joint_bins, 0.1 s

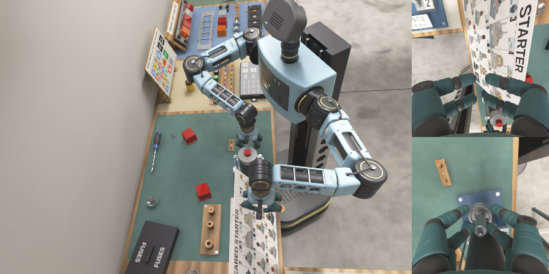R joints 87 9 -103 119 -99 79 149, 265 38 910, 0 0 -100, -79 62 0, 35, tips 18 -26 131, 19 26 131, -19 17 130, -19 -16 130. L joints 110 82 -95 112 -82 103 -5, 402 378 1080, 0 0 -100, 81 -59 0, 11, tips 19 14 109, 19 -14 109, -19 -13 109, -19 13 109. Torso joints 723. Base. Camera 622 779 2124, -14 -59 -80, -89 43 -16

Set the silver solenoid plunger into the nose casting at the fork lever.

127 128 127 127 127 127 128 81 128 128 128 128 128 128 128 128 128 128 128 128 128 128 128 128 128 128 128 27 128 128 128 128 128 128 128 128 128 128 128 128 128 128 128 128
